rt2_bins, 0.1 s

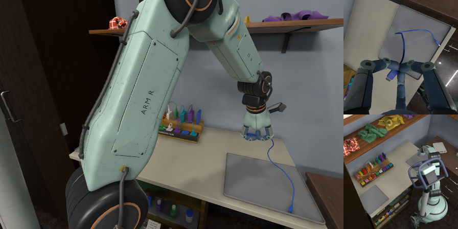R 467 -302 220, 31 -25 -92, -94 2 -33, 3, tips 0 -12 133, 2 3 133, -12 8 131. Base. Camera -150 -185 551, 85 35 -40, 38 -93 0

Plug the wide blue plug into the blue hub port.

0 130 136 129 124 126 137 255 128 128 128 128 128 128 128 128 128 128 128 128
